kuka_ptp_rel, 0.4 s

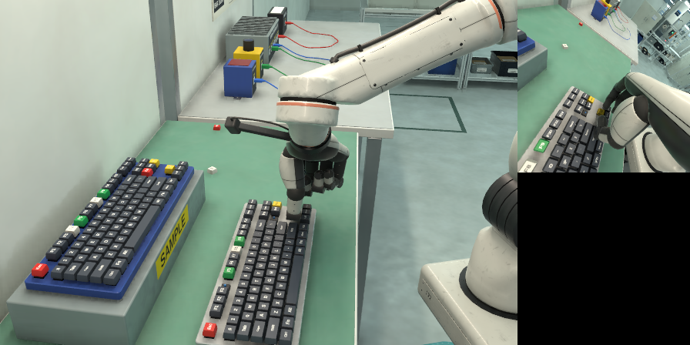R joints -1 -3 115 -64 102 92, 448 -115 36, 4 2 -100, -42 -91 -4, 8, tips 25 46 155, 25 88 157, 9 61 101, -14 59 87, -31 56 80. Torso joints 322. Camera 680 687 564, -17 -86 -47, -98 20 0

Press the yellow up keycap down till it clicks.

PTP_REL {A1 0.70, A2 -2.21, A3 1.08, A4 3.82, A5 -3.18, A6 0.90}
GRIP(6.8)
SET_middle({middle_x 0.2, middle_y -0.5, middle_z 1.9})
SET_ring({ring_x 0.2, ring_y -2.6, ring_z 6.5})
SET_little({little_x 0.6, little_y -0.4, little_z 2.3})
